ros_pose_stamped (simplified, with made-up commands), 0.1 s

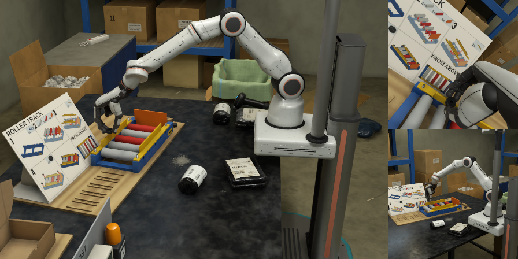R 793 149 141, -1 0 -100, 98 -18 -1, 21, tips 21 46 176, 34 88 177, 9 89 178, -14 61 79, -31 60 72. Base. Camera 206 1901 977, 12 -90 -42, -99 -13 0
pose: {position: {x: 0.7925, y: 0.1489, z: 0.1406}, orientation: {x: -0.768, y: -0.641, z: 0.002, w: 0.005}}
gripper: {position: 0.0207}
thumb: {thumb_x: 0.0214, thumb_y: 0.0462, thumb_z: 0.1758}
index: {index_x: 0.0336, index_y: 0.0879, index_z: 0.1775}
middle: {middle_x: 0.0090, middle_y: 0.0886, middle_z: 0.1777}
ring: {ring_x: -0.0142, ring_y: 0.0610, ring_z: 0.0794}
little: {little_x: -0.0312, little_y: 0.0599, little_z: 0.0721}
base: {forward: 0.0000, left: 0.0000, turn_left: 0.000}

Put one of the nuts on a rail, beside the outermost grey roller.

pose: {position: {x: 0.8150, y: 0.1949, z: 0.1333}, orientation: {x: -0.790, y: -0.613, z: 0.005, w: 0.001}}
gripper: {position: 0.0062}
thumb: {thumb_x: 0.0217, thumb_y: 0.0580, thumb_z: 0.1727}
index: {index_x: 0.0330, index_y: 0.0825, index_z: 0.1756}
middle: {middle_x: 0.0088, middle_y: 0.0818, middle_z: 0.1752}
ring: {ring_x: -0.0144, ring_y: 0.0613, ring_z: 0.0791}
little: {little_x: -0.0307, little_y: 0.0598, little_z: 0.0720}
